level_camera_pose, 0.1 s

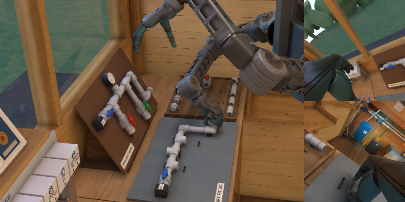R 211 1071 1738, -1 100 0, 98 1 -22, 17, tips 15 25 124, 15 69 125, 7 45 63, -10 43 56. L -16 554 1399, 0 100 0, 100 0 10, 96, tips 15 12 123, 21 -106 124, 4 -106 125, -13 -107 122. Base. Camera 1107, -2 47 88, 100 5 0
R553768684499600500598501478017t500500500i500500500m500500500r500500500 L496638600500600500600500510096t500500500i500500500m500500500r500500500 B500500500

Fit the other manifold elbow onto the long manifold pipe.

R553768684499600500598501478003t500501500i500499500
